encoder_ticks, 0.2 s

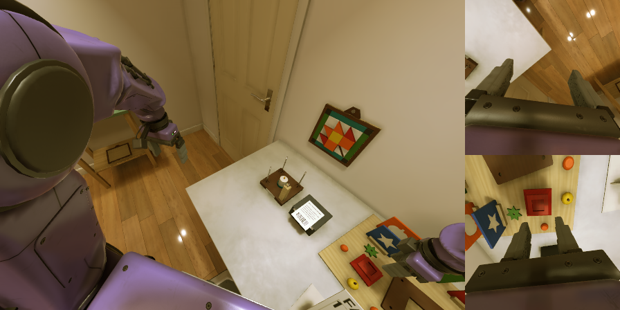R joints 163 21 -28 131 -13 -29 -56, 334 -408 163, 1 1 -100, -75 66 0, 42. L joints 170 -18 -24 121 44 -70 -16, 401 330 329, 0 0 -100, 0 100 0, 94. Torso joints 799. Base. Camera 126 24 714, 64 20 -74, 30 -95 0
3904,2283,1728,3544,1897,1718,1410,42,3978,1838,1772,3421,2547,1251,1868,94,799,0,0,2048

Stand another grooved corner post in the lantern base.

3964,2340,1559,3521,1875,1703,1279,42,3977,1838,1772,3420,2547,1252,1867,94,799,0,0,2048
